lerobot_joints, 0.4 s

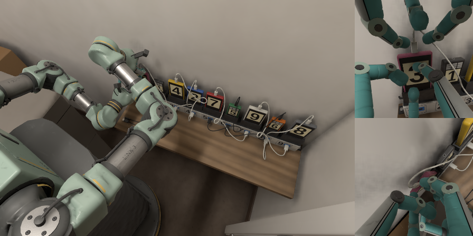R joints 69 0 -69 89 75 -120 -79, 586 91 1031, 55 8 -83, -81 -21 -55, 31, tips 0 28 102, 18 11 146, -19 11 147. L joints 57 23 -109 106 6 -124 -93, 566 97 968, 100 9 0, 8 -90 42, 14, tips 0 6 149, 16 -10 108, -17 -10 109. Torso joints 448. Base. Camera 197 -426 1705, 36 31 -88, 58 -81 -5
{"right_j1.pos": 68.6, "right_j2.pos": -0.1, "right_j3.pos": -68.9, "right_j4.pos": 89.3, "right_j5.pos": 75.3, "right_j6.pos": -119.6, "right_j7.pos": -79.1, "right_grip.pos": 22, "right_thumb_x.pos": 0.0, "right_thumb_y.pos": 28.0, "right_thumb_z.pos": 102.0, "right_index_x.pos": 18.1, "right_index_y.pos": 10.5, "right_index_z.pos": 146.4, "right_middle_x.pos": -18.5, "right_middle_y.pos": 10.6, "right_middle_z.pos": 146.8, "left_j1.pos": 57.0, "left_j2.pos": 23.1, "left_j3.pos": -108.8, "left_j4.pos": 106.2, "left_j5.pos": 6.1, "left_j6.pos": -124.0, "left_j7.pos": -93.3, "left_grip.pos": 10, "left_thumb_x.pos": 0.0, "left_thumb_y.pos": 5.8, "left_thumb_z.pos": 149.4, "left_index_x.pos": 16.4, "left_index_y.pos": -9.5, "left_index_z.pos": 108.4, "left_middle_x.pos": -17.0, "left_middle_y.pos": -10.1, "left_middle_z.pos": 108.6, "t1.pos": 448.3, "forward.pos": 0.0, "left.pos": 0.0, "turn_left.pos": 0.0}

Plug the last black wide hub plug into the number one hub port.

{"right_j1.pos": 63.9, "right_j2.pos": 3.1, "right_j3.pos": -69.0, "right_j4.pos": 101.5, "right_j5.pos": 73.4, "right_j6.pos": -126.5, "right_j7.pos": -63.4, "right_grip.pos": 22, "right_thumb_x.pos": 0.0, "right_thumb_y.pos": 28.0, "right_thumb_z.pos": 101.2, "right_index_x.pos": 17.9, "right_index_y.pos": 9.9, "right_index_z.pos": 145.9, "right_middle_x.pos": -18.4, "right_middle_y.pos": 10.6, "right_middle_z.pos": 146.9, "left_j1.pos": 54.2, "left_j2.pos": 26.8, "left_j3.pos": -107.6, "left_j4.pos": 116.1, "left_j5.pos": 8.4, "left_j6.pos": -124.5, "left_j7.pos": -93.6, "left_grip.pos": 7, "left_thumb_x.pos": 0.0, "left_thumb_y.pos": 0.4, "left_thumb_z.pos": 146.4, "left_index_x.pos": 16.5, "left_index_y.pos": -9.8, "left_index_z.pos": 108.9, "left_middle_x.pos": -16.9, "left_middle_y.pos": -10.0, "left_middle_z.pos": 108.5, "t1.pos": 447.9, "forward.pos": 0.0, "left.pos": 0.0, "turn_left.pos": 0.0}
